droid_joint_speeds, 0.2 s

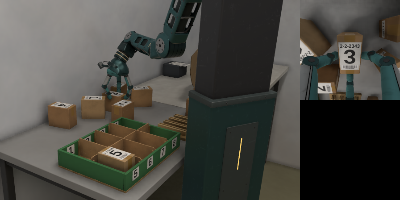R joints -5 18 75 40 -91 92, 474 106 875, 0 0 -100, 7 -100 0, 59, tips 0 -38 152, 32 19 152, -33 19 152. Torso joints 811. Base. Camera -821 644 1333, 83 -45 -32, -46 -89 4

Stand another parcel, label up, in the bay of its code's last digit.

[0.00, 0.02, -0.05, 0.00, 0.02, -0.02, 0.70, 0.000, -0.019, -0.002, 0.003, 0.001, -0.001, -0.003, 0.001, 0.003, 0.000, 0.000, 0.000, 0.00]
